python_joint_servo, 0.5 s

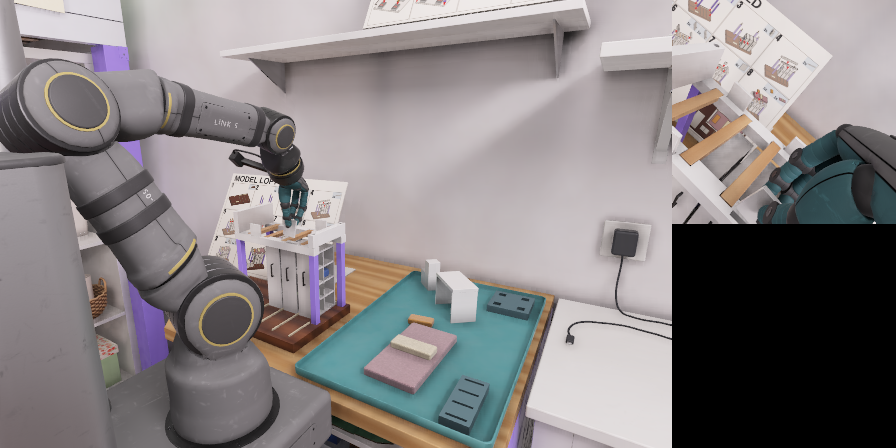R joints 22 -35 30 133 34 43 -11, 364 127 235, -1 18 -98, 100 9 1, 0, tips 13 33 105, 20 47 105, 6 45 106. Torso joints 490. Base. Camera -244 -393 438, 80 54 -26, 56 -83 -2
arm.servo_j([0.391, -0.613, 0.523, 2.316, 0.593, 0.754, -0.188])
arm.gripper.move(0.000)
arm.move_thumb(0.013, 0.033, 0.105)
arm.move_index(0.020, 0.047, 0.105)
arm.move_middle(0.006, 0.045, 0.106)
torso.move(0.490)
base.move(0.000, 0.000, 0.000)

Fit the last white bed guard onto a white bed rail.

arm.servo_j([0.394, -0.613, 0.528, 2.335, 0.613, 0.735, -0.208])
arm.move_thumb(0.013, 0.039, 0.103)
arm.move_index(0.020, 0.044, 0.104)
arm.move_middle(0.005, 0.041, 0.104)
